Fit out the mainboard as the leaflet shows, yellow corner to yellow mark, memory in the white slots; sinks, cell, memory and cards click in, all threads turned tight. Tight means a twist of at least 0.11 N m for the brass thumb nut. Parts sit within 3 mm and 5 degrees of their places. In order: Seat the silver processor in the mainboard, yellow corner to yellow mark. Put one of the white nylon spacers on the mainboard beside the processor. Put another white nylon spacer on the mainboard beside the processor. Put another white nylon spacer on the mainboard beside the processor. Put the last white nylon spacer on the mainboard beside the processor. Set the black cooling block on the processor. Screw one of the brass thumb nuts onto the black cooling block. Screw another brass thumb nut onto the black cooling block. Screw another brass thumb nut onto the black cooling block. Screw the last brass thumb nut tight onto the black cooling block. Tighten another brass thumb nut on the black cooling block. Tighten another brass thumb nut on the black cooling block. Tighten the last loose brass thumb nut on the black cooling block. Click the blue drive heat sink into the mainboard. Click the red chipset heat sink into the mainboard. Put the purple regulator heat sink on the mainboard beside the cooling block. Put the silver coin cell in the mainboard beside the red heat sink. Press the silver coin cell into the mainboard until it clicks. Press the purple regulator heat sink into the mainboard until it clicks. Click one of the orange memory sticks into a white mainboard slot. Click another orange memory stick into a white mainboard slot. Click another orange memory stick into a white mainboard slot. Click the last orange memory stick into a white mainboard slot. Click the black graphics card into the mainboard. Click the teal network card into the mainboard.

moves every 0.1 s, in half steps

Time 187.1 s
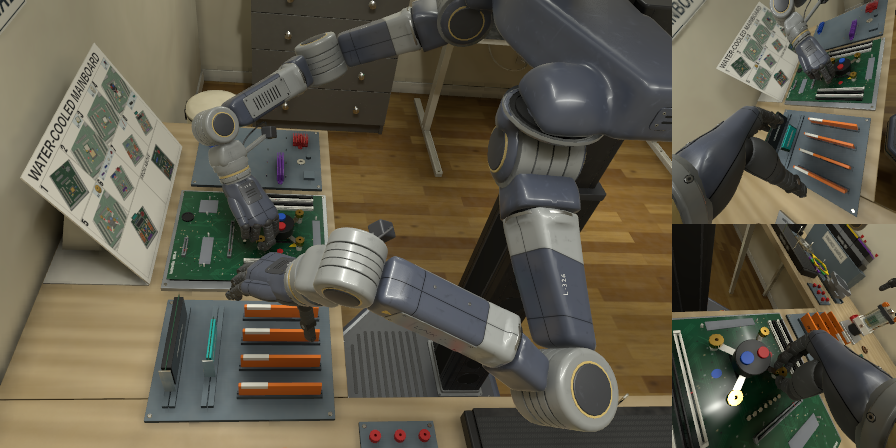C546 R481696424501600501567500426007t512536623i524556625m506560625r490543556l478542551e504639502 L496659357500600500576500435096t515512623i521394624m504394625r487393622l472396602e582638322

R502498502500554502500
R502498502498562502500
R500498502498564500500e529522549
R500498502500564500500
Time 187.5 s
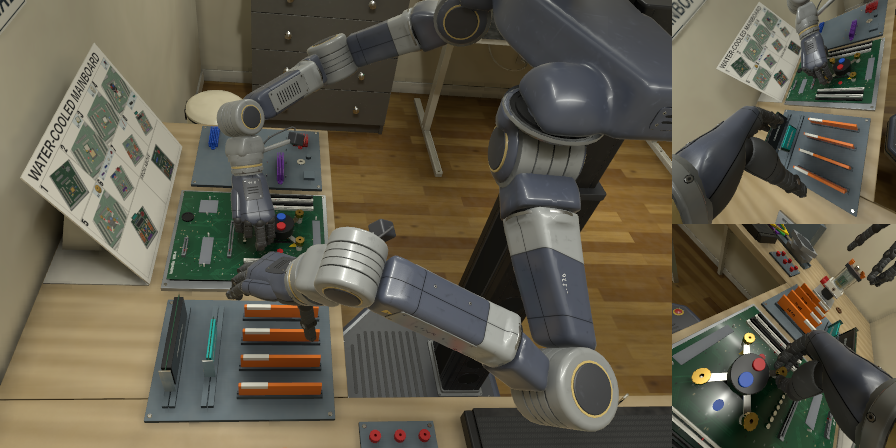C546 R481696424500600500526500403007t512536623i524556625m506560625r490543556l478542551e511644513 L496659357500600500576500435096t515512623i521394624m504394625r487393622l472396602e582638322

R500498502500558500500t510520492i497490496m499487494
R500498502498536500500
R500498502500514500500
hold
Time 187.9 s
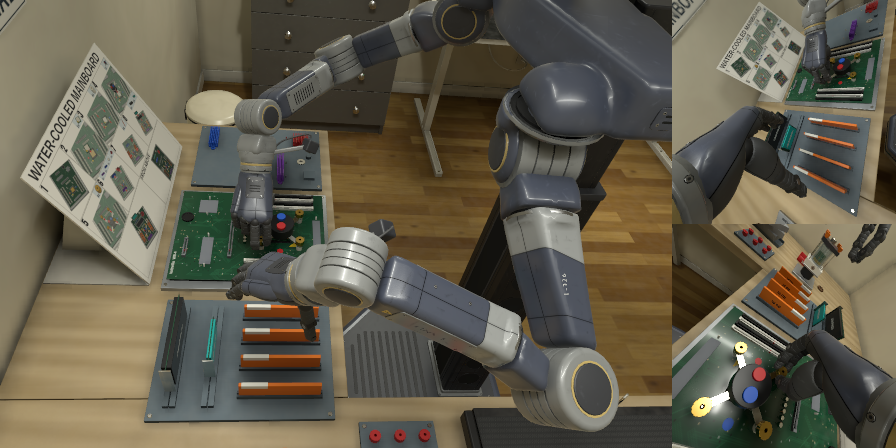C546 R482696424501600500504500400007t512536623i524556625m505560625r490543556l478542551e515647517 L496659357500600500576500435096t515512623i521394624m504394625r487393622l472396602e582638322

hold
R500498502500498502500t508516495i498492497m500490496
R498498502500496502500t503505499i499497499m500497499
R498498502500492500500t500499500i500501500m500501500
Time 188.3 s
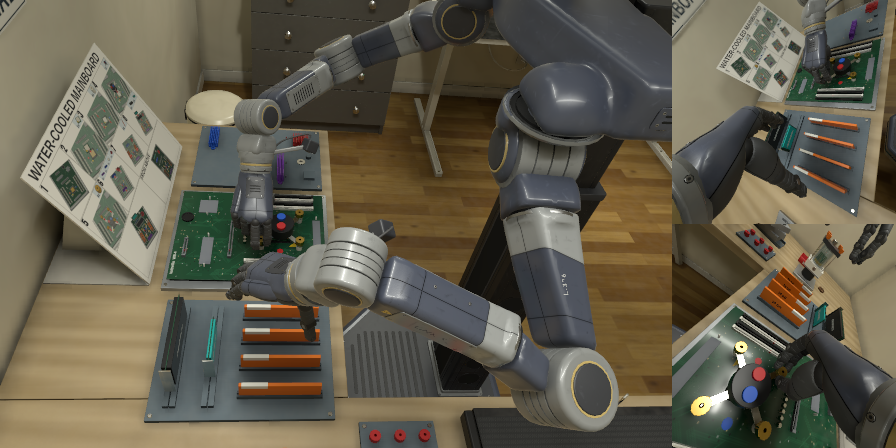C546 R482696424500600500506500400008t512535624i524556625m505560625r490543556l478542551e515647517 L496659357500600500576500435096t515512623i521394624m504394625r487393622l472396602e582638322

R498498502500482500500t500498500i500502500m500502500
R498500502502448500500t500497500i500503500m500503500
R500500502502412500500t500497500i500503500m500503500
R500500502500396500500m500503500e445452416
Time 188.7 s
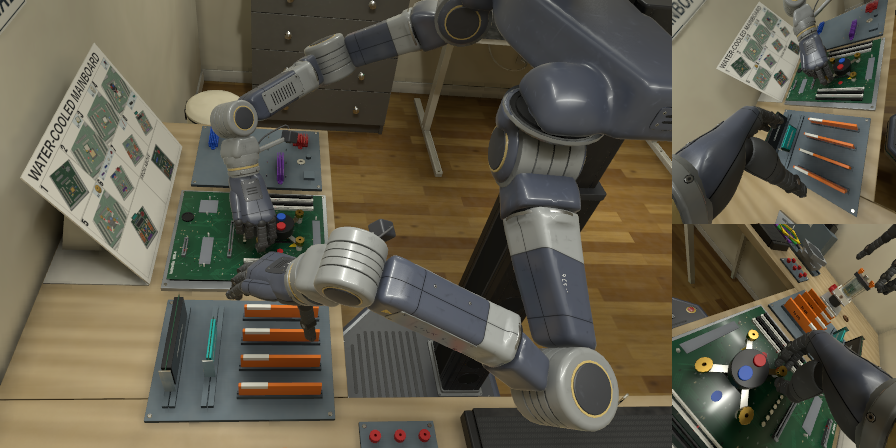C546 R481696424500600501550501414016t512532623i525561626m505564625r490543556l478542551e509643510 L496659357500600500576500435096t515512623i521394624m504394625r487393622l472396602e582638322

R502498500500392500500m500500499
R502496500500392500500i499500499m500499500
R502496500500402498500
R504496500498440498500t501500500i500503500r500499502l500499501
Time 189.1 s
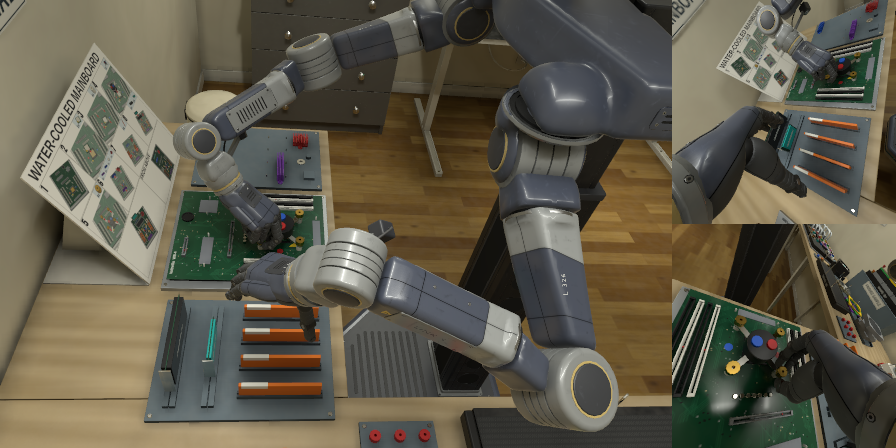C546 R481696424500600500595500470016t512531623i524561625m505564625r490543556l478542551e501633488 L496659357500600500576500435096t515512623i521394624m504394625r487393622l472396602e583638322

R504498502500478500500t502499500m501500500
Rt502499501r500498505l501498505
Rt502499501i500501500m501501500l501499504
R502498502r500499507l501499506
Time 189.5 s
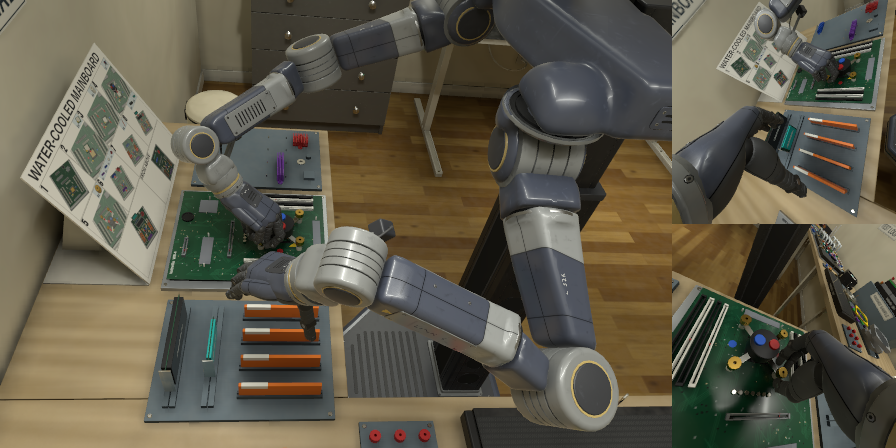C546 R481696424500600500597500475019t514530624i524564625m506564625r490541561l479540555e501632484 L496659357500600500576500435096t515512623i521394624m504394625r487393622l472396602e583638322

R502498500t501499500
Rr500500504l500499503
R502500500
Rl500500501
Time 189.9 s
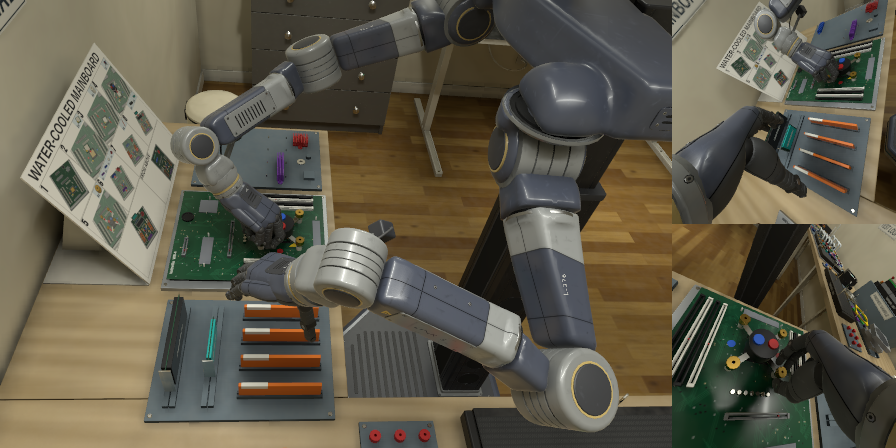C546 R481696424500600501597500474020t515529624i524564625m506565625r490540566l478539559e501632484 L496659357500600500576500435096t515512623i521394624m504394625r487393622l472396602e583638322

hold
hold
Rt500505500i500496500m500495500
hold
R502498502498502500500i500496500m500495500
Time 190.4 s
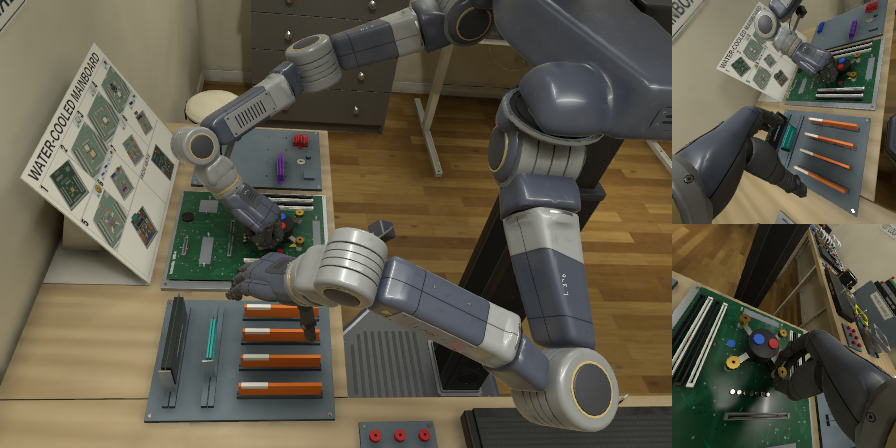C546 R481696423500600500597500474013t515533624i524560625m506561626r490540566l478539560e501632484 L496659357500600500576500435096t515512623i521394624m504394625r487393622l472396602e583638322

R502498502498504500500t500504500i500496500m500499499
R502498502500504500500t500499500i500496500m500500499
hold
R502500502500502500500t501509497i499497498m500494498r500500499l501500499
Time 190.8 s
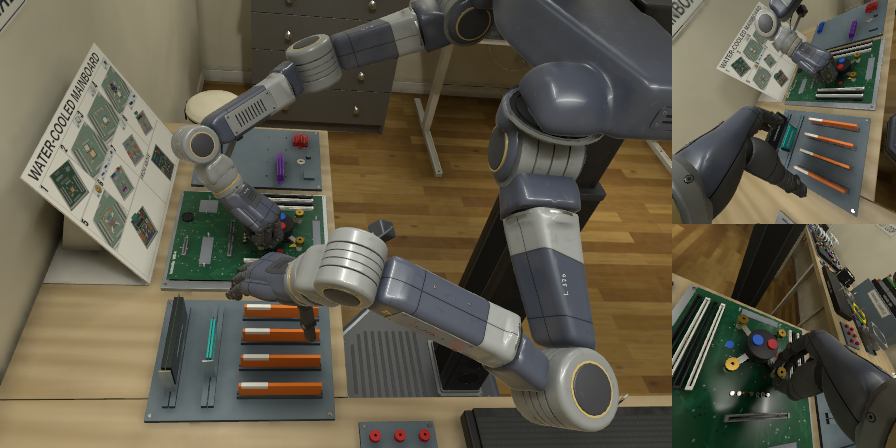C546 R481696423500600500596500472013t515532624i525558626m506561625r490540566l478539560e501632485 L496659357500600500576500435096t515512623i521394624m504394625r487393622l472396602e583638322

R502500504500504500500t502517494i498494497m500491497r500500497l501500497
R500498504500504500500t501512496i498496498m500494498
R502498504500506500500t501513496i498494498m500494498r500500497l501500497e496496506
R502498502500520500500t501514496i498493498m500493497r500500497e499502522
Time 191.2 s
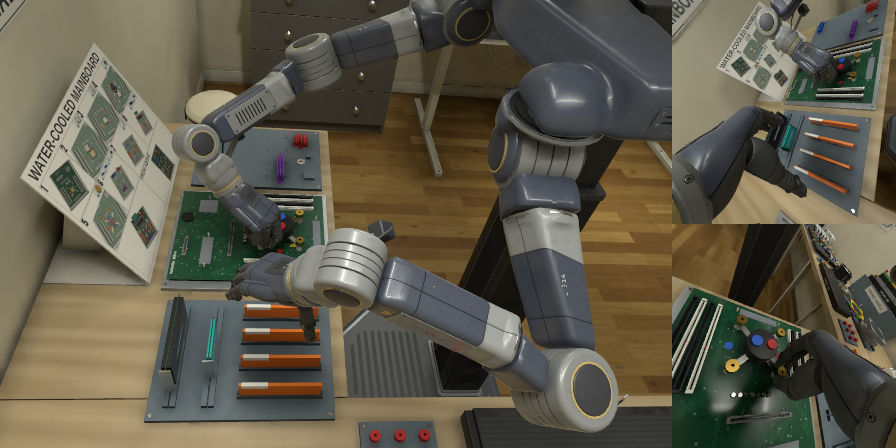C546 R481696424501600500594500467009t515535624i523558625m506559625r490540562l479539556e501632486 L496659357500600500576500435096t515512623i521394624m504394625r487393622l472396602e583638322

R502498502500534502500t501516495i499492498m499492497l500500498
R502498504500542502500t502517494i499491497m499491496r500500497l500500498
R502498502498542500500t503517494l500500498
R502498500498526500500t505517494m500490496r500501497l500501498
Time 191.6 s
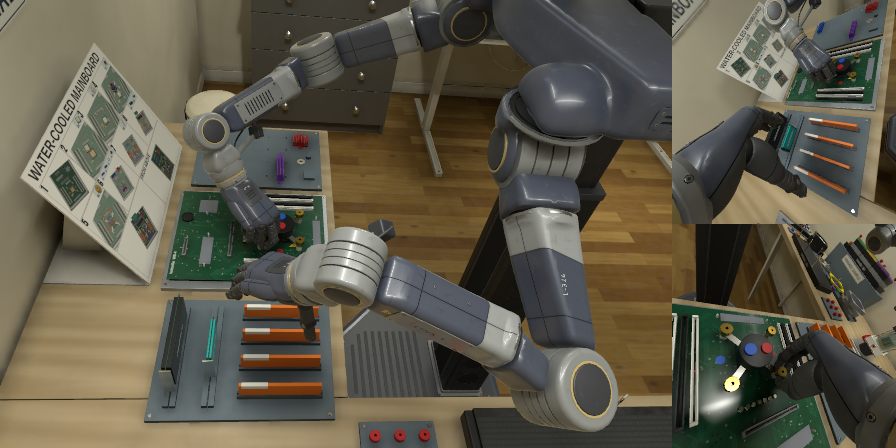C546 R481696424500600500581500441008t512536624i524557625m506559625r490540559l479539553e502636496 L496659357500600500576500435096t515512623i521394624m504394625r487393622l472396602e582638322

Rt506518493m500490495l500501498
Rt506520493i498492497m500489495r500501498
Rt507522491i497491496m499488494l500501499
Rr499501499
Rl500501499
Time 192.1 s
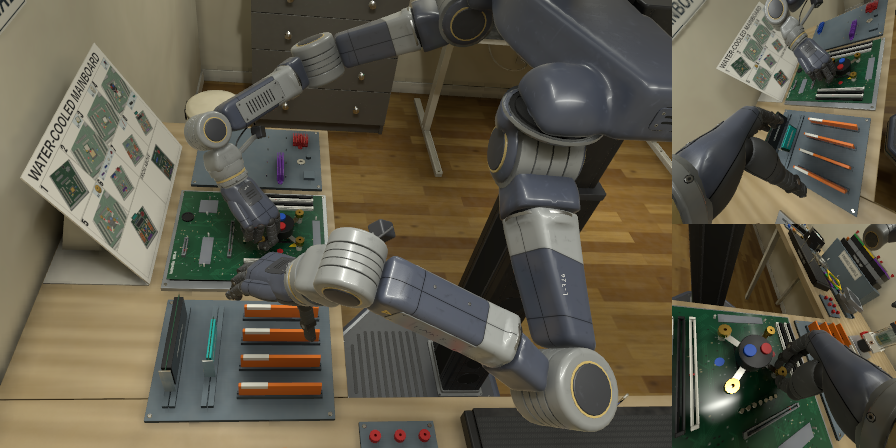C546 R481696424500600500580500440007t512536623i524557625m505559625r490542557l478541551e503637497 L496659357500600500576500435096t515512623i521394624m504394625r487393622l472396602e582638322

R502498500500504500500r499501499
R502498500500520500500
R502498500500534500500e509510534
R502496500498526500500
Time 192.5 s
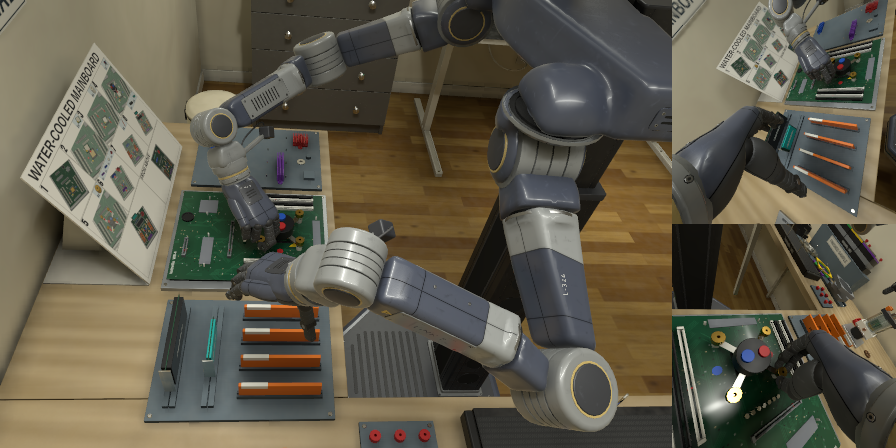C546 R481696424500600500570500429007t511536623i524557624m505560625r489542556l478541551e504638501 L496659357500600500576500435096t515512623i521394624m504394625r487393622l472396602e582638322

Rt510522492r500501500
hold
hold
R502498500500528500500
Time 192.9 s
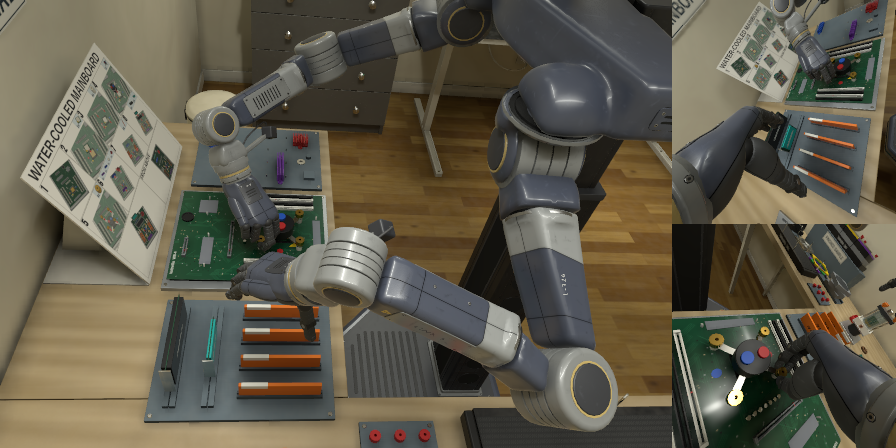C546 R481696424501600500567500426007t510536624i524556624m505560625r490543556l478541551e504639502 L496659357500600500576500435096t515512623i521394624m504394625r487393622l472396602e582638322

R502498500500554500500t512522491m500487494
R502498500500564502500
R500498500500564502500e529520549
R500498500498564500500
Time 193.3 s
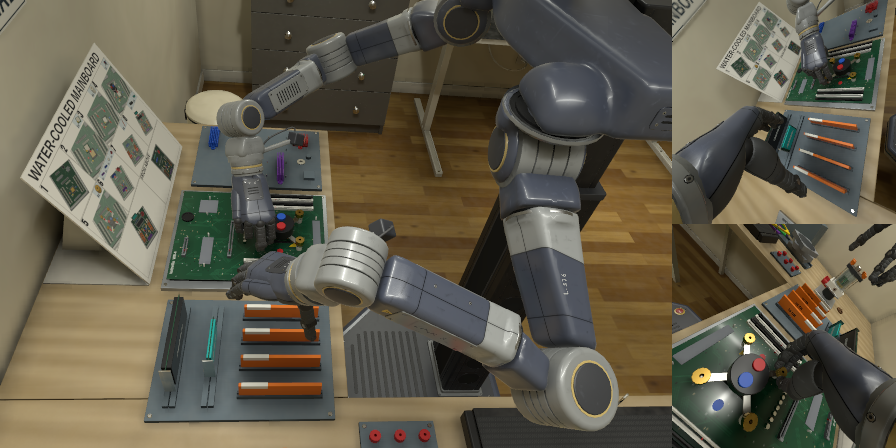C546 R482696424500600500527500404007t510536623i524556624m506560625r490543556l478541551e510644513 L496659357500600500576500435096t515512623i521394624m504394625r487393622l472396602e582638322

R500498500498560500500
R500496500498538500500t514522491i498492497m499485493
Rt516523491
R496498502500504502500t507522491i499496498
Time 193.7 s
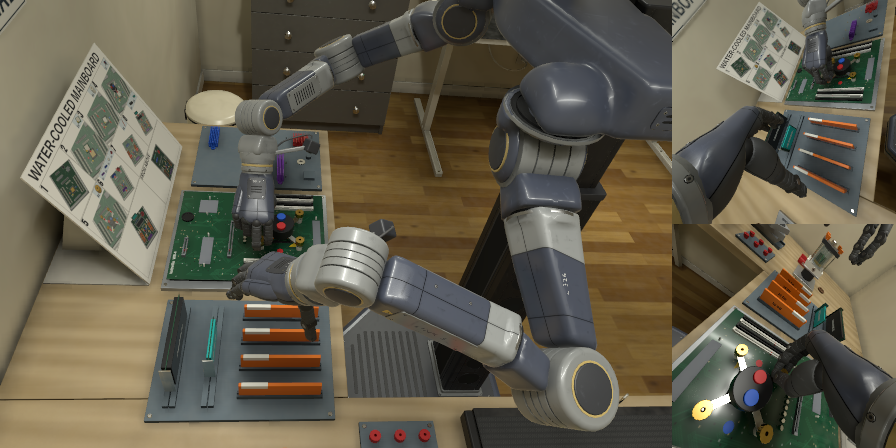C546 R482696423501600499505499400000t524543622i523553623m505559625r490543556l478541551e515647517 L496659357500600500576500435096t515512623i521394624m504394625r487393622l472396602e582638322

Rt497514495i499495498m500485492
Rt493514494i498493498m501489495
R492498508t494513494i498492497
R492498508502498502500t493506497i499496498m501494497r500499502l500499501
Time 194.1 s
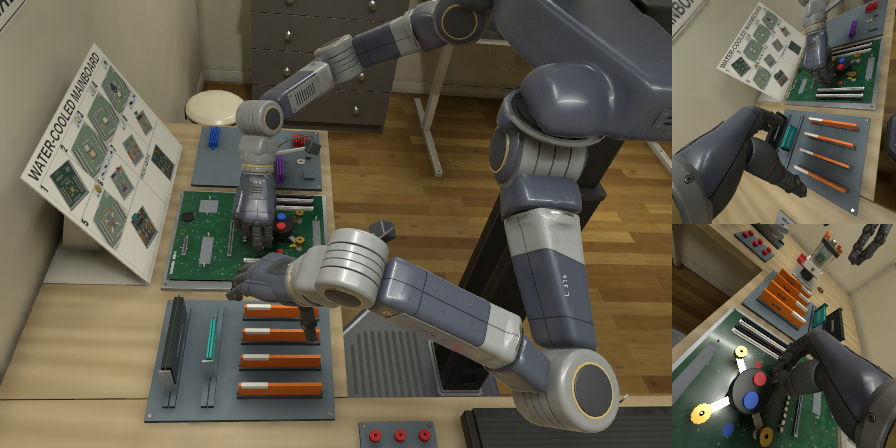C546 R483696423501600499504499400000t524545621i523555624m506558625r490543556l478541551e515647517 L496659357500600500576500435096t515512623i521394624m504394625r487393622l472396602e582638322

R492500508502496502500t492494501i501503500m500501499r501496504l501498506
R492500508500492502500t491485503i501508501m500506500r500498508l501498505
R492500508500482502500t490483503i501508501m500506500r500499507e486486492
R490500508502448502500t488482504m500505501l500500502
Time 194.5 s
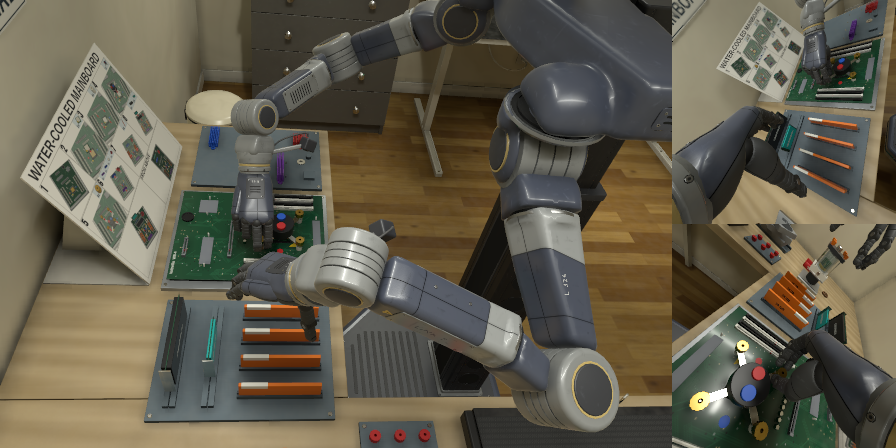C546 R481696424500600500516500401017t517531624i524563625m506563625r490540564l479539556e513646517 L496659357500600500576500435096t515512623i521394624m504394625r487393622l472396602e582638322

R496500504502412500500t491490501r500500502
R502500500500396500500t499499500l500500502
R504498498500394500500t502503500r500500501
R502496500500394500500l500500502e461448387
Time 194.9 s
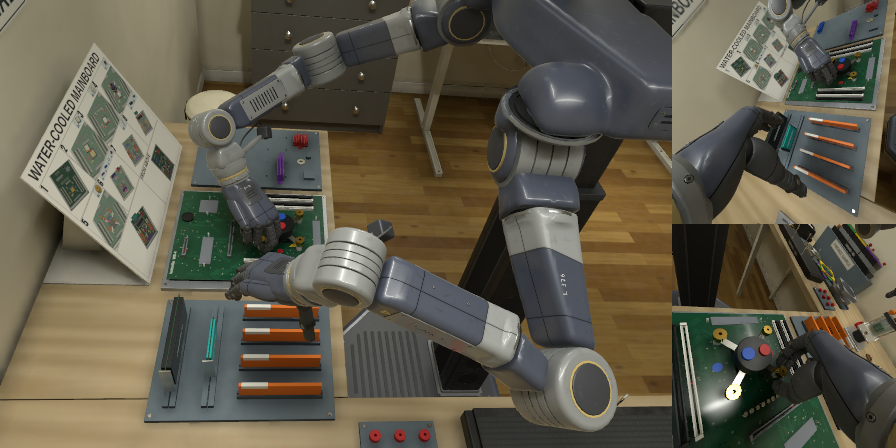C546 R481696424500600500581500441022t514528625i524564625m506565625r490540566l478539558e504638500 L496659357500600500576500435096t515512623i521394624m504394625r487393622l472396602e582638322

R502496500500402500500
R502496502500438500500t501501500m500499500l501500501
hold
R500500506
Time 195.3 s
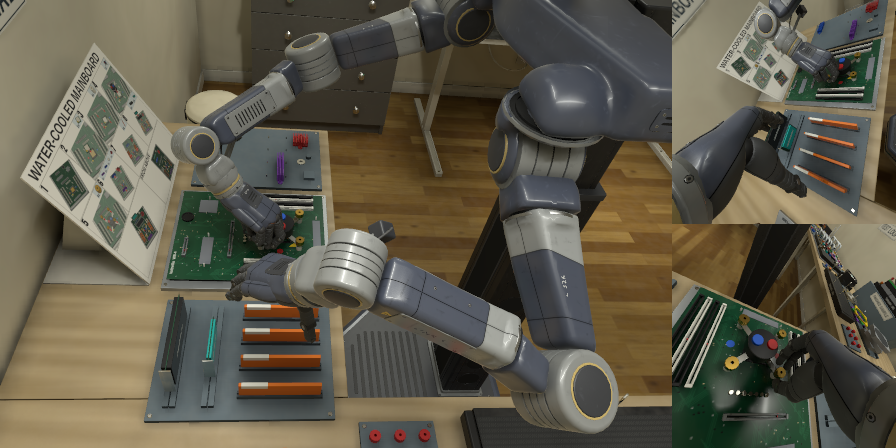C546 R481696423500600500597500475020t515529625i524564625m506564625r490540566l479539560e500631485 L496659357500600500576500435096t515512623i521394624m504394625r487393622l472396602e582638322

hold
Rt500505500i500497501m500496500
Rt500506500i500496501m500495500
Rt500506500i500495500m500495500
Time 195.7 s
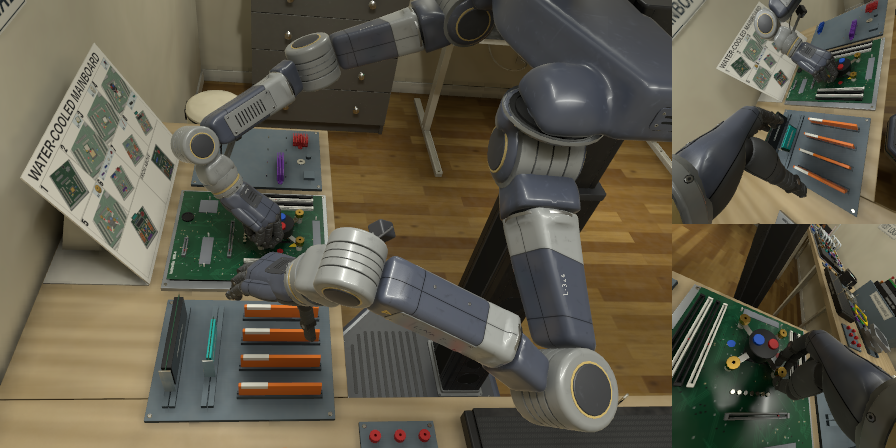C546 R481696424500600500597500474013t515533625i524561626m506561626r490540566l479539560e500631485 L496659357500600500576500435096t515512623i521394624m504394625r487393622l472396602e582638322

R502500502500502500500t500501500i500493500m500494500
Ri500493499m500500499
R502500502500504500500t500507498i499497499m500497498
Rt502518494i498495497m500493496r500500497l500500498
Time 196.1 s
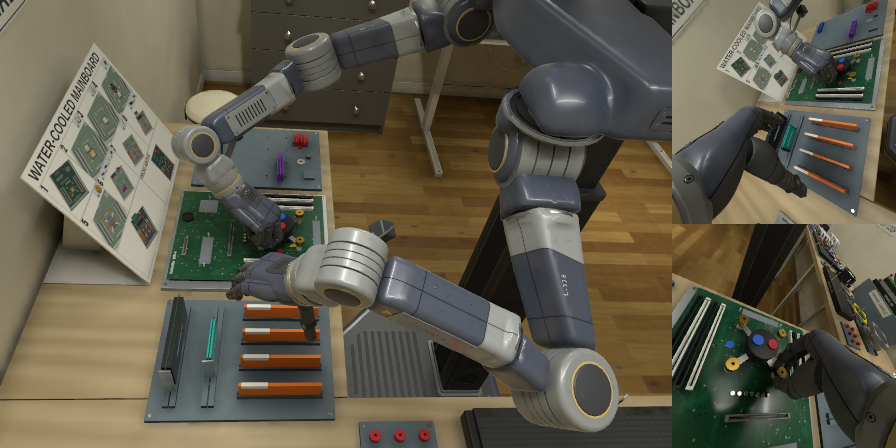C546 R481696424500600501596500472010t515534625i524558626m506559625r490540566l479539559e501632485 L496659357500600500576500435096t515512623i521394624m504394625r487393622l472396602e582638322

R500498502498504500500t502521493i498494497m500491496
R502498502t502519493i498493497r500500497l501500497
R504498502500504500500i498491497m499490496r500500497
R504498502500506500500t503520492i498490496m499489495r500500497l501501498
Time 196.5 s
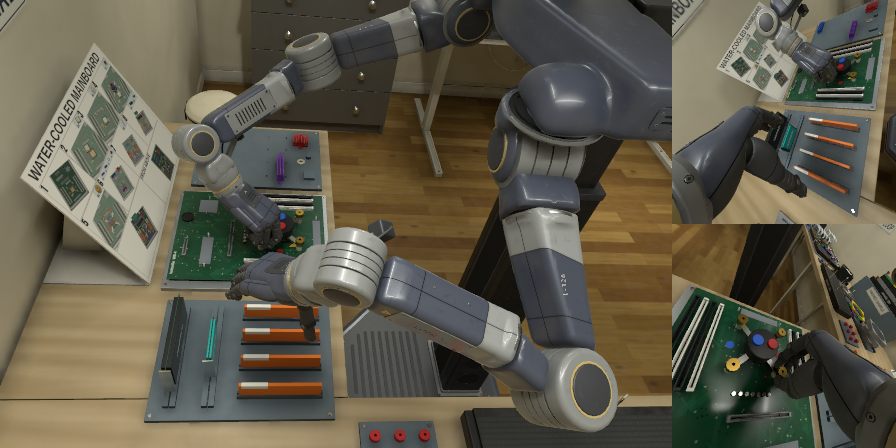C546 R481696424500600500595500469008t514535624i524558625m506559625r490540562l479539556e501632486 L496659357500600500576500435096t515512623i521394624m504394625r487393622l472396602e582638322

R504498502500518500500t504523491i498489496m499488494r500500497l500500498
R504498502500534500500t505524490m500487494r500500497l500500498
R502498502500542500500l500500498e507514546
R502496502500542500500r500501497l500501498
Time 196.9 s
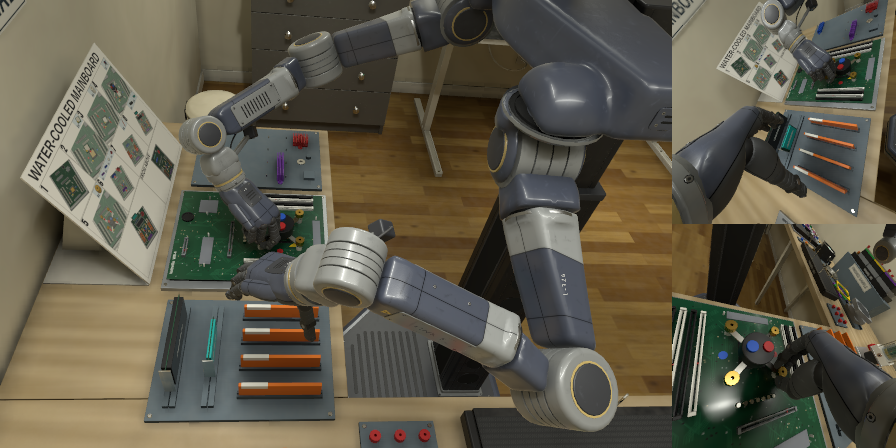C546 R481696424500600501585500447008t513536624i524556625m507561626r490540559l479540553e502635493 L496659357500600500576500435096t515512623i521394624m504394625r487393622l472396602e583638322

R502498500498528500500
hold
Rt505524491i498493497m498485493r500501499l500501499
hold
hold
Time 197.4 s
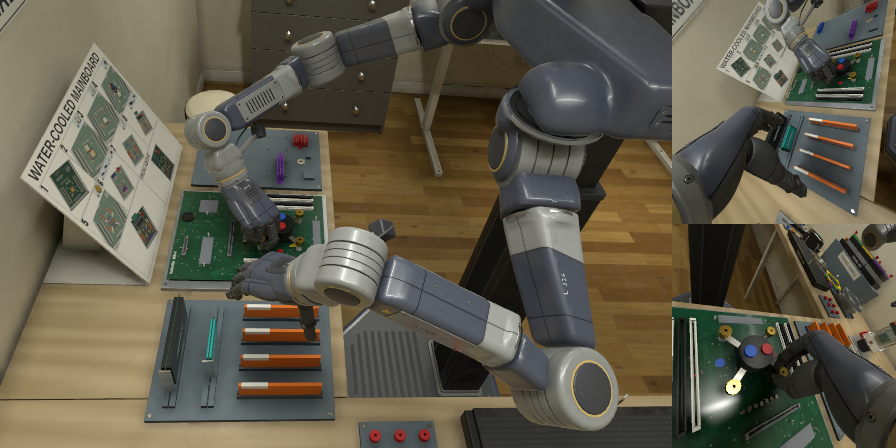C546 R481696424501600500580499440007t516536624i524555625m506561626r490541557l478541552e503636497 L496659357500600500576500435096t515512623i521394624m504394625r487393622l472396602e582638322

R502498498500518502500r499501499l500501499
R502498498500536502500
R500498498500526500500
R500498498500510500500
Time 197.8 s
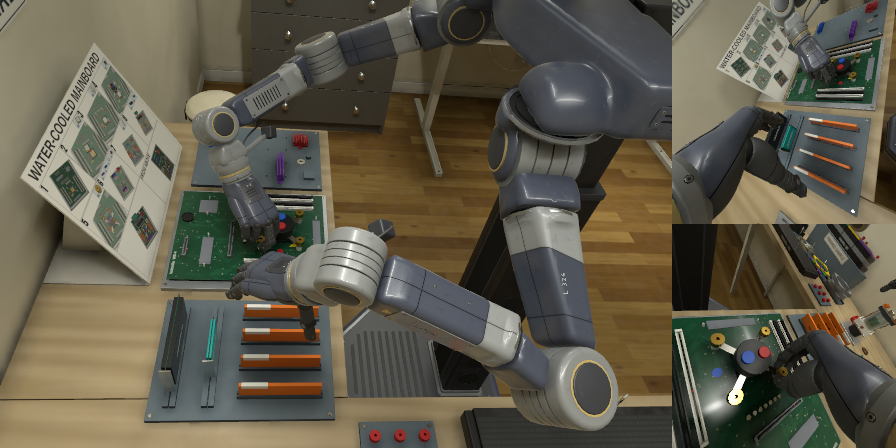C546 R481696424501600500569500427007t515536624i525556625m505560626r490542556l478542551e504639502 L496659357500600500576500435096t515512623i521394624m504394625r487393622l472396602e583638322

Re496494502
hold
hold
hold
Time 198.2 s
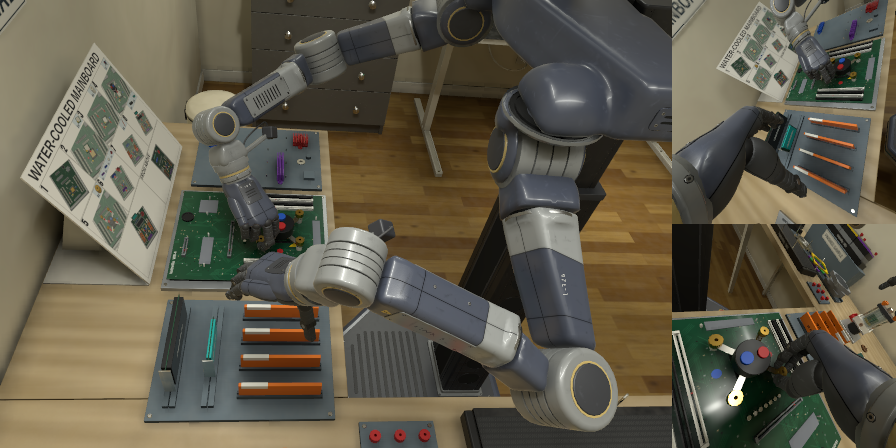C546 R481696424501600500568500427007t516536624i525556625m505559625r490542556l478542551e504638502 L496659357500600500576500435096t515512623i521394624m504394625r487393622l472396602e582638322

R502498500498526500500
R502498500500552500500
R502498500500560502500
R502498500500562502500e529520549
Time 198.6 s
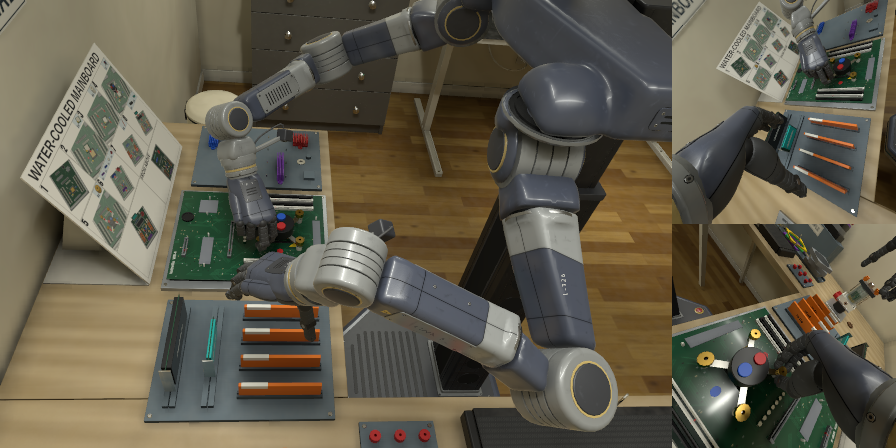C546 R481696424500600500543500410007t513536624i525556625m505560625r490542556l478542551e508642510 L496659357500600500576500435096t515512623i521394624m504394625r487393622l472396602e582638322

R502498500498564500500
R502498500498560500500
R500498500500538502500t511524490m500484492r500501500
R498498498500514502500
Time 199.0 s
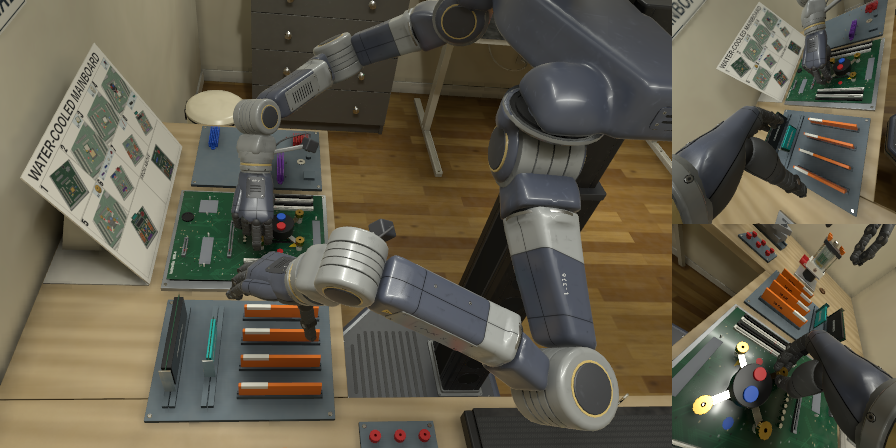C546 R482696424501600500505500400006t515537624i524553624m506562626r490542556l478542551e514646518 L496659357500600500576500435096t515512623i521394624m504394625r487393622l472396602e582638322

Rt506523490i498497499m499482492
R496498500
Rt503518493i499498499m499487494
Rt501506498i500499499m501495498
Rt501499500i501500500m501501500
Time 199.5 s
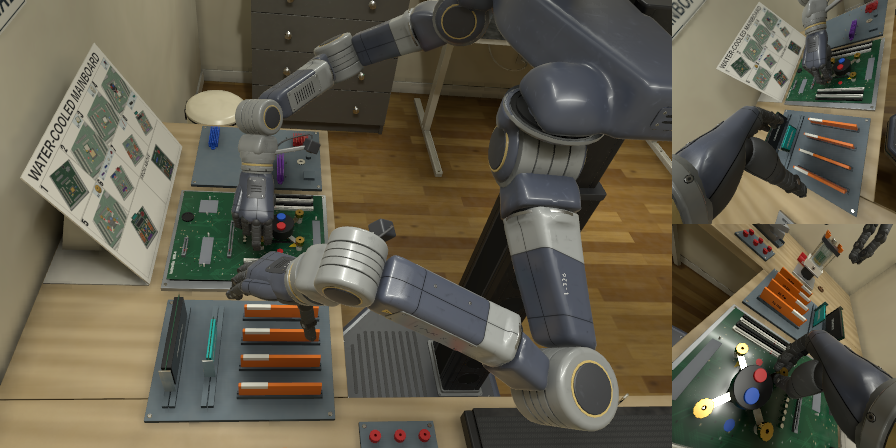C546 R482696424501600500504499400006t515536624i523553624m506562626r490543556l478542551e514646518 L496659357500600500576500435096t515512623i521394624m504394625r487393622l472396602e582638322

Rt501498500i500502500m501502500
Rt501498500i500504500m501503500
Rt500497500i500505500m501504500
Rt500495500i500507501m500502500r500498503l501498503
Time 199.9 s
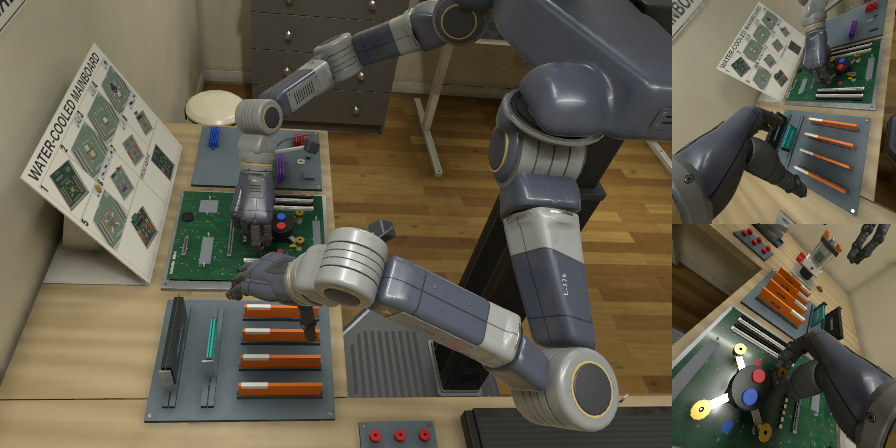C546 R482696424500600499503499400014t516532625i524558624m507565626r490543556l478542551e514646518 L496659357500600500576500435096t515512623i521394624m504394625r487393622l472396602e582638322

Rt499496500i500507501m499500499r500498506l501497504
Rt499498500i500506501r500500505l500499504
Ri500502501r500500503l500499502
Rm500499500r500500502l500500502
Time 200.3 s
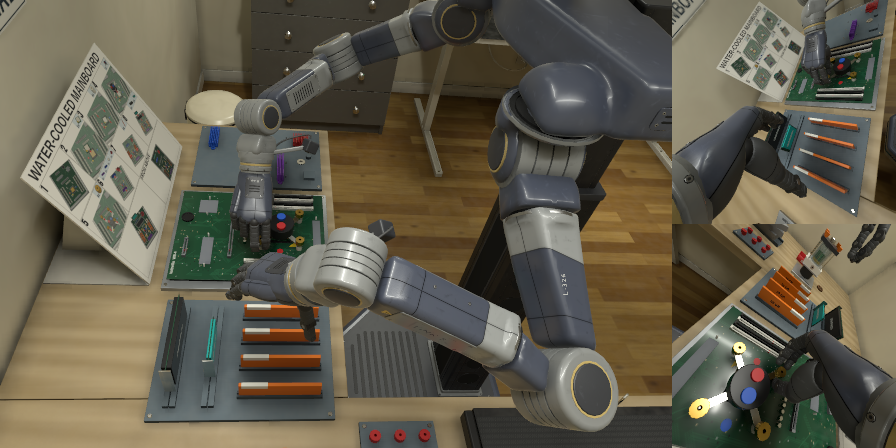C546 R481696424500600500504500400021t515529625i524565626m506565625r490541562l478540556e514646518 L496659357500600500576500435096t515512623i521394624m504394625r487393622l472396602e582638322

Rr500500502
R502498502r500500502l501500502e494492500
R502488502r500500502
R502474504r500500502l500500502
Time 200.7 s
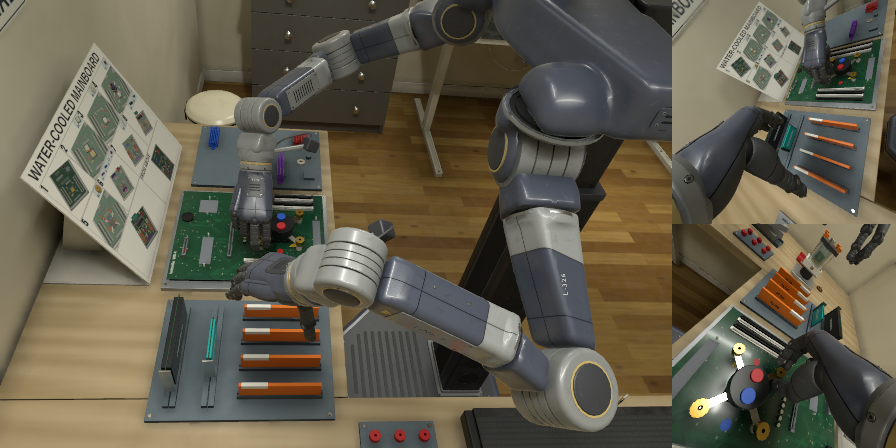C546 R481694424500600500504500400021t515529625i524564626m506564625r490541564l479539558e513645518 L496659357500600500576500435096t515512623i521394624m504394625r487393622l472396602e582638322

R502462504l500500502
R504456504500498500500r500499501
R508464510500482500500r500499501
R512476516500466500500
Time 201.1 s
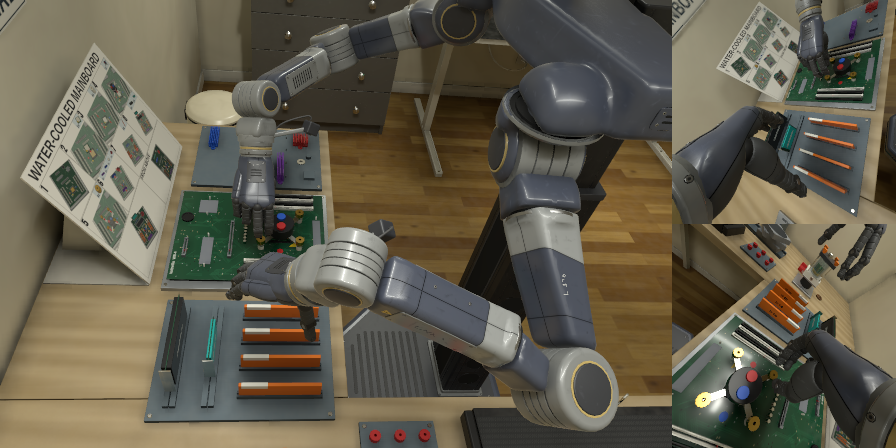C546 R482686425500600500513500401021t515529625i524564626m506564625r490540566l478539560e512642519 L496659357500600500576500435096t515512623i521394624m504394625r487393622l472396602e582638322

R519488521500452500500
R521494525500446500500
R523498525500444500500e484482488
R525500525500444500500
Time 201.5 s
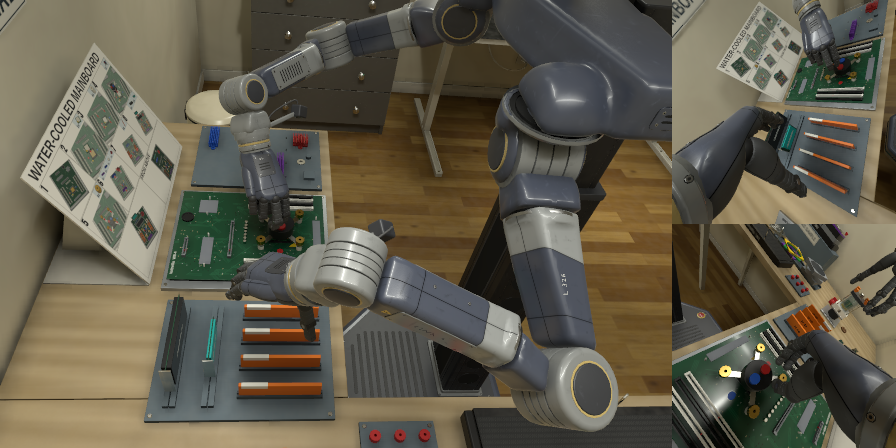C546 R487685430500600500551500414021t515529625i524564626m506564625r490540566l478539560e509639518 L496659357500600500576500435096t515512623i521394624m504394625r487393622l472396602e582638322

R525500527500444500500
R523500527500444500500
R523498527502444500500
R523498525502444500500e481480479
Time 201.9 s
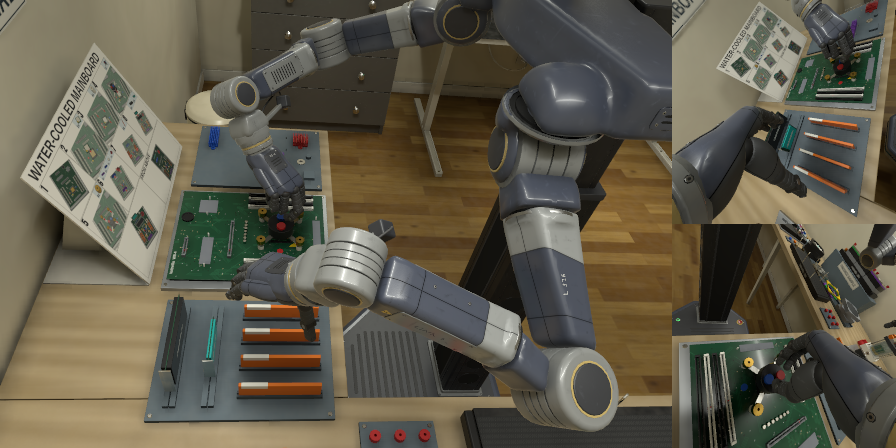C546 R492685436500600500582500443021t515529625i524564626m506564625r490540566l478539560e506637514 L496659357500600500576500435096t515512623i521394624m504394625r487393622l472396602e583638322

R523500525500446500500e483480480
R523500525500446498500e485482480
R525500527502444500500
R523500525500446500500
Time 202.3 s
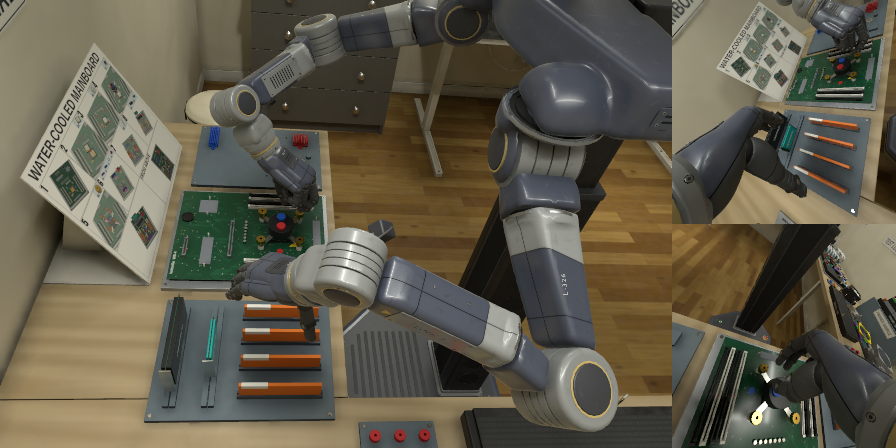C546 R497685441500600500598500482021t515529625i524564626m506564625r490540566l478539560e503633510 L496659357500600500576500435096t515512623i521394624m504394625r487393622l472396602e583638322

R519506523500452500500
R517514518500462500500
R510524512500478500500
R506532506
